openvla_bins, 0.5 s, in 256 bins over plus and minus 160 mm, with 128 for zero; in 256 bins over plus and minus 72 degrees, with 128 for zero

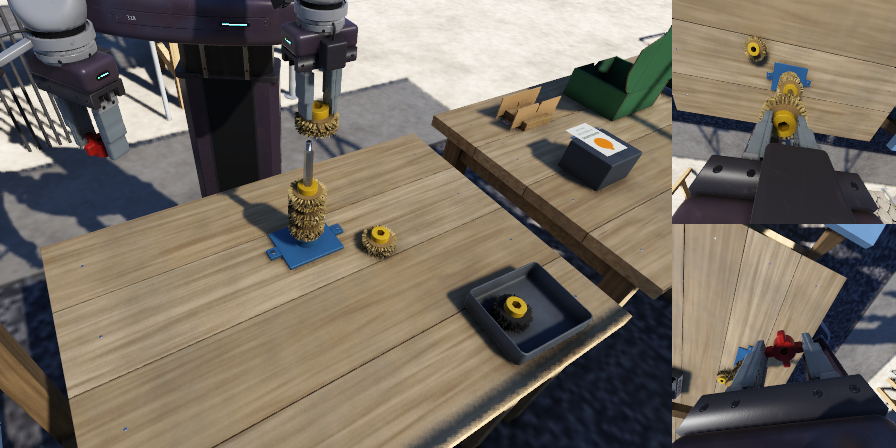R -319 -113 592, -7 70 71, -90 -35 26, 49. L -28 -181 669, -6 70 71, -85 33 -40, 33. Base. Camera 1414, 7 -70 -71

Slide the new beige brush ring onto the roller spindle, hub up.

128 128 128 128 128 128 108 121 135 129 128 128 128 64 128 128 128
